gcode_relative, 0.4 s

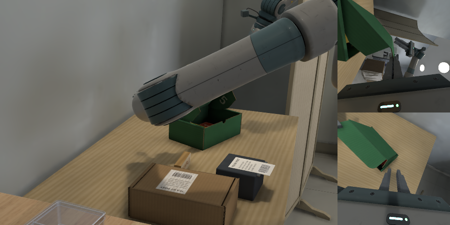R 564 -168 240, 32 16 -93, 61 -79 8, 20. L 537 84 221, -13 -99 5, 36 0 93, 2. Base. Camera -282 1215 573, 63 -72 -31, -75 -66 3

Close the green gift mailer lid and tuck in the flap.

T1 G91 G1 X5.5 Y14.4 Z11.2 A-3.1 B5.9 C14.3 S19.9
T2 G91 G1 X-5.5 Y0.5 Z-16.1 A-0.1 B-15.9 C0.1 S0.0
